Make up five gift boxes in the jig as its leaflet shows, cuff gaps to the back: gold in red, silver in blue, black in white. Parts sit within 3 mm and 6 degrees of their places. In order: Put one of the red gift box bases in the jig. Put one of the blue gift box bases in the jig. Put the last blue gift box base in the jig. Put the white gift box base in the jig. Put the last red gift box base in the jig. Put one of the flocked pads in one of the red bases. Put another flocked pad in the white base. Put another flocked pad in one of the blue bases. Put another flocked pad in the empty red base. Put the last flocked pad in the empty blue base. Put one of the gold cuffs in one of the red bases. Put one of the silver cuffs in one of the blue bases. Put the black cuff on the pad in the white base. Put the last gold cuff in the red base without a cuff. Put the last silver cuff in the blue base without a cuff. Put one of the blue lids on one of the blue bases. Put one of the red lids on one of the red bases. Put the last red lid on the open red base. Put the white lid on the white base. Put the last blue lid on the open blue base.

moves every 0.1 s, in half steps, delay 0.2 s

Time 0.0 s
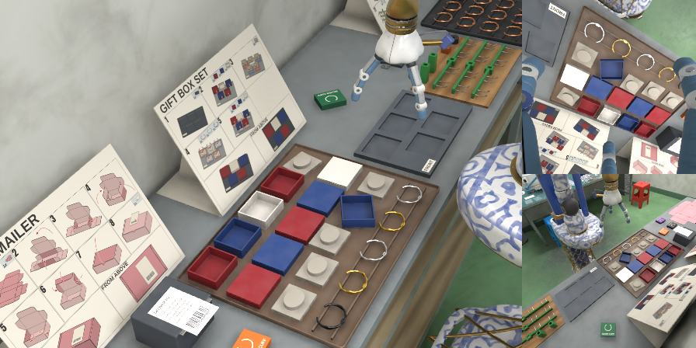C539 R557711572500600500447500415142t500418647i571541647m429541647e634625553

hold
B500502500
B499507501
B498515501
B497522502
B496528502
B495534503
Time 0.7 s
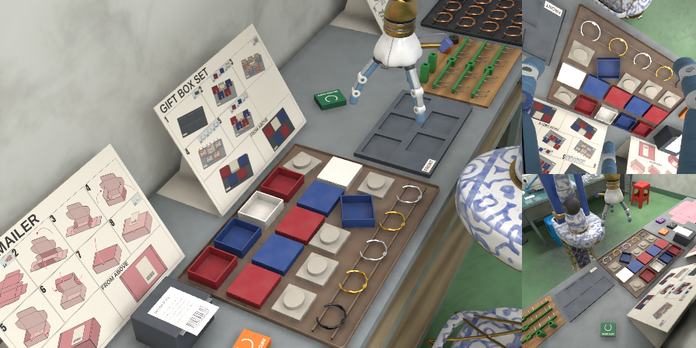C539 R556711568500600500447500415142t500418647i571541647m429541647e632625550

B494539503
B494543503
B493545503
B493546504
B493546504
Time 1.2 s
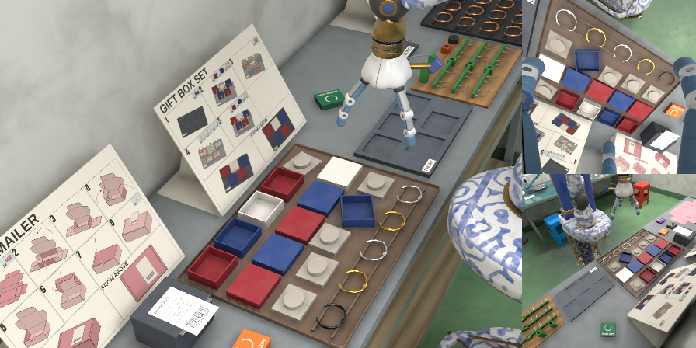C539 R547711548500600500448500415142t500418647i571541647m429541647e625625533

B494545504
B494542503
B495537503
B495532503
B496526502
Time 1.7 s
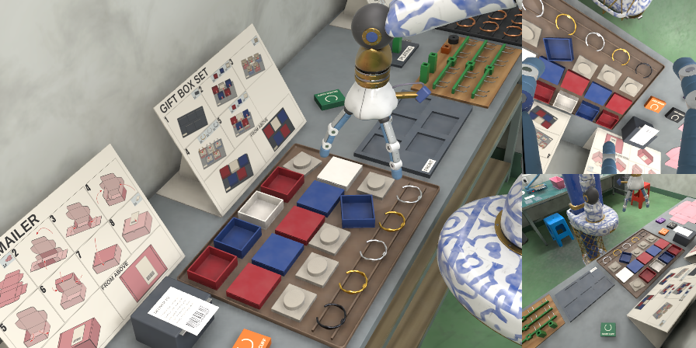C539 R538711528500600500449500414142t500418647i571541647m429541647e615625511

B497520501
B499513501
hold
hold
hold
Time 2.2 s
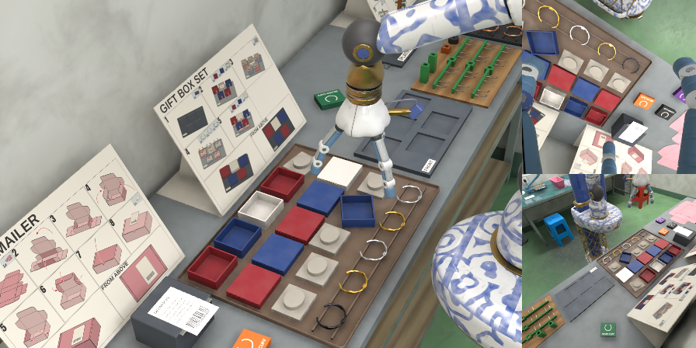C539 R533711515500600500450500414142t500418647i571541647m429541647e610625499

hold
R497502500
R485512504t500506500i495497500m505497500
R468526507500502500500t500512500i490494500m510494500
R442546514500512500500t500511500i490494500m510494500
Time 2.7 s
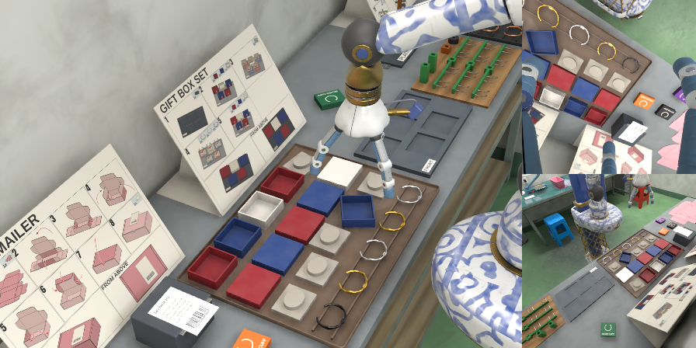C539 R533711515500600500450500414142t500418647i571541647m429541647e610625499

R422564517500522500500t500509499i491495499m509495499
R412576519501532502500t500506500i491495500m509495500
R407578520501540502500t500505500i490495500m510495500
R405578520501546502500t500506500i490494500m510494500
R403580521502550503500t500507500i496498500m504498500
